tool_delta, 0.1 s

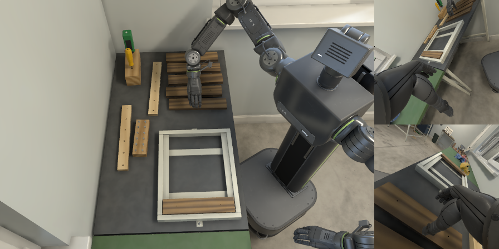R 48 1149 889, 8 100 -1, 2 -1 -100, 71, tips 12 -2 105, 18 81 106, 3 81 106, -10 81 102, -24 82 89. L 401 1037 228, 0 100 0, 88 0 -47, 81, tips 13 10 103, 18 -89 104, 3 -90 105, -11 -90 102, -24 -88 86. Base. Camera 1993, 0 84 54, 100 0 0

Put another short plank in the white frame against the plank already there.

R499492506501500500501t500500500m500500500r500500500l500500500 L500500500 B500500500
